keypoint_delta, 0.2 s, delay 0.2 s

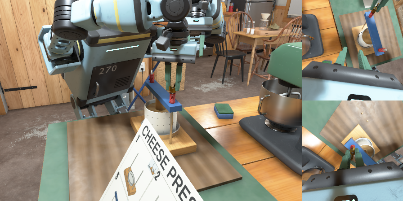R 61 234 604, -1 100 0, -98 -1 21, 15. L 150 188 796, -6 86 -50, -99 1 14, 34. Base. Camera 476, 0 42 91, 100 0 0

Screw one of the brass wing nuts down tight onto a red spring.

R502502502472500490520500511 L500500500 B500500500
